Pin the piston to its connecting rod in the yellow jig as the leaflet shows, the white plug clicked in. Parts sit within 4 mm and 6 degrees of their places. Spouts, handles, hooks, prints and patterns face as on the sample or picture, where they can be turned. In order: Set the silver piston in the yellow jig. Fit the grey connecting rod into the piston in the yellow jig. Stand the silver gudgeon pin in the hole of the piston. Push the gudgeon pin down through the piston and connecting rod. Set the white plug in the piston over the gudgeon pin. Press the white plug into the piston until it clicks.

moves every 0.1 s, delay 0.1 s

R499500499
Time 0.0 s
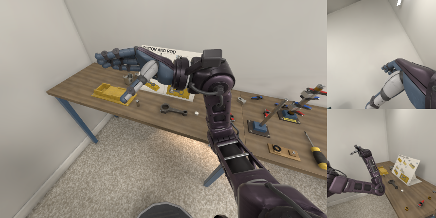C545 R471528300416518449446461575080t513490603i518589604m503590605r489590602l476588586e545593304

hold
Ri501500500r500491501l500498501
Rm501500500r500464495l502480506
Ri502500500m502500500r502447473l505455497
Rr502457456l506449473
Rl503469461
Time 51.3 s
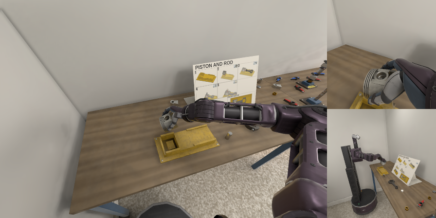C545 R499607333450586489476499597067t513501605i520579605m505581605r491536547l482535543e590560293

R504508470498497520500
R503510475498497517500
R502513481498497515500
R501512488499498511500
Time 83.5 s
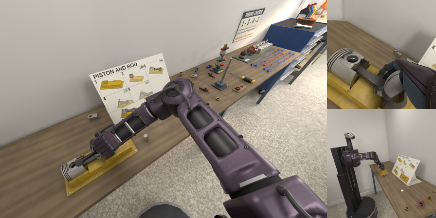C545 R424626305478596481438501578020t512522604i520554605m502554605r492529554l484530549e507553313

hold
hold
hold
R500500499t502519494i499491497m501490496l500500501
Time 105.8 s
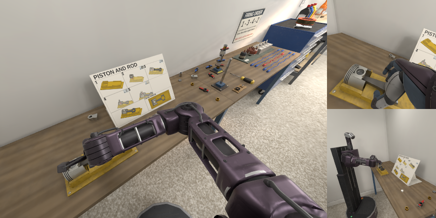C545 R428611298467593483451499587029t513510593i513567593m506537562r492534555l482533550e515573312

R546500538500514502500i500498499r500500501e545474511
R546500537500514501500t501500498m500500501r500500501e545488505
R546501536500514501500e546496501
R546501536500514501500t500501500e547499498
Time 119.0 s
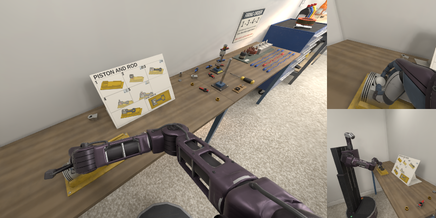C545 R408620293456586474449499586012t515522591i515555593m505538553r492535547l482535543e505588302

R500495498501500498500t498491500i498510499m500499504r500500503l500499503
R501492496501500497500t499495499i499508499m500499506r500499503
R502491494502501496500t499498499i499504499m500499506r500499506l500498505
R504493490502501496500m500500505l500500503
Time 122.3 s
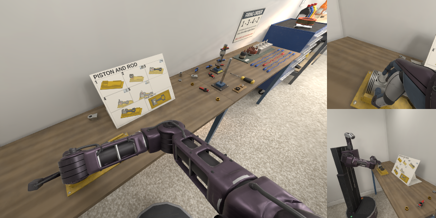C545 R410615287462590478450500587024t514515591i512567595m505537562r491534556l482533550e501584302

hold
hold
R498496504t499496500i499506500e499492503
R496490508t499490507i499515510e498484506
R493481516t500485512i500520513e497473510
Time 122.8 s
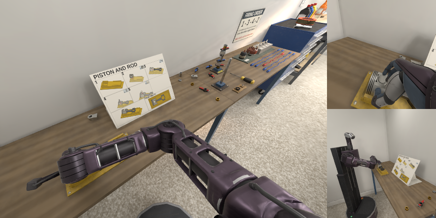C545 R410614287462590478450500587024t513514591i513565592m505537562r491534556l482533550e501583303

R490475522t500483512i500513510e495465511
R487469529t502488507e494460511
R485466531t500495502i500501501e495458509
R486465530t499498500e494459506
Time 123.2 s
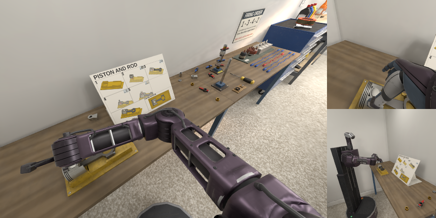C545 R406606295462590478450500587053t514495604i512584605m505537562r491534556l482533550e499571307

R487468527e493468502
R490476521e495480500
R494484514
R497492506
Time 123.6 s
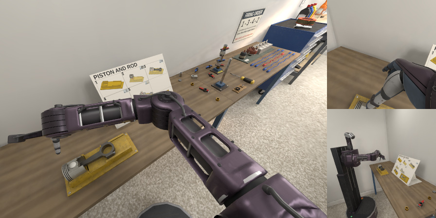C545 R401594306463590478450500587055t513493604i512585605m505537562r491534556l482533550e497559308

R499497502
hold
R500500499
hold
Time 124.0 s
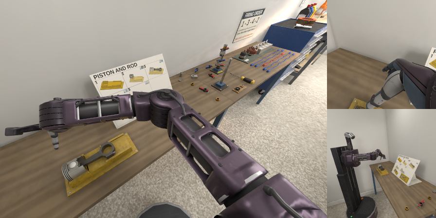C545 R401592308462590478450500587055t513493604i512585605m505537562r491534556l482533550e496557308

hold
hold
hold
hold
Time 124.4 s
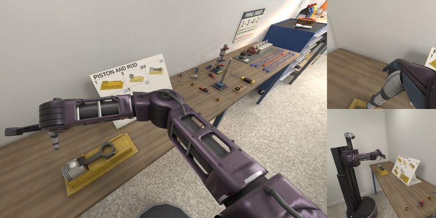C545 R401592308462590478450500587055t513493604i512585605m505537562r491534556l482533550e496558308

hold
hold
hold
hold
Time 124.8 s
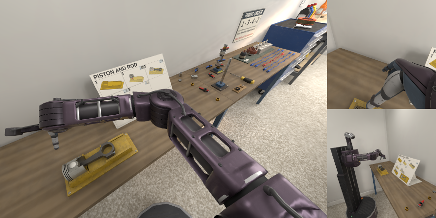C545 R401592308462590478450500587055t513493604i512585605m505537562r491534556l482533550e496558308

done
